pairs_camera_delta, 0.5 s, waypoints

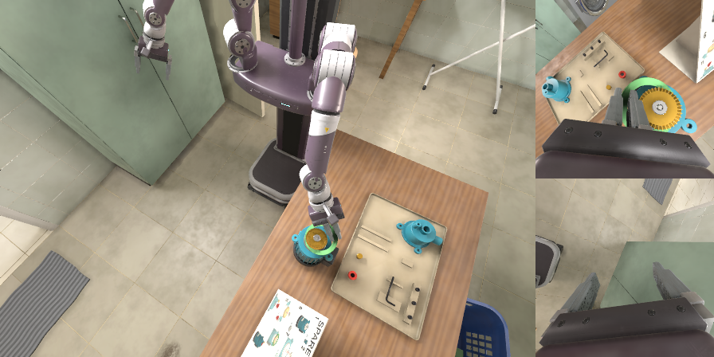R -451 -419 951, -38 52 76, -91 -8 -40, 94. L 213 179 769, 40 81 43, -92 32 24, 13. Base. Camera 1004, -3 -45 -89

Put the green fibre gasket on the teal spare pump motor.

R: position x=+0 y=+0 z=+0 | L: position x=+11 y=+6 z=+16 rotation rx=-3.1 ry=-14.7 rz=+7.2 grip=-13
